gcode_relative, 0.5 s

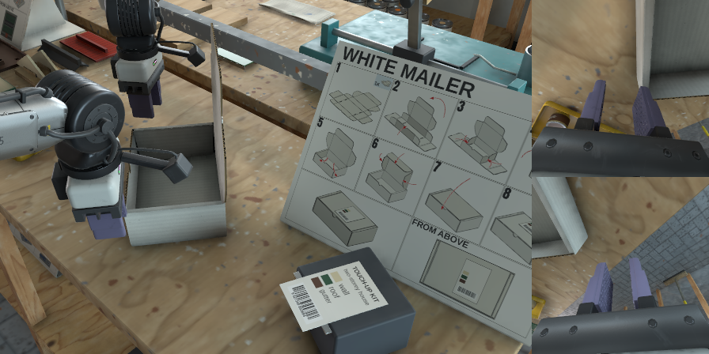R 391 -261 134, -2 8 -100, 28 -96 -9, 24. L 328 79 102, 1 0 -100, -1 -100 0, 36. Base. Camera 660 -738 604, -11 78 -62, 99 13 0

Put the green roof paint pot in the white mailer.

T2 G91 G1 X-99.1 Y38.8 Z-0.4 A0.1 B0.1 C-32.3 S70.4
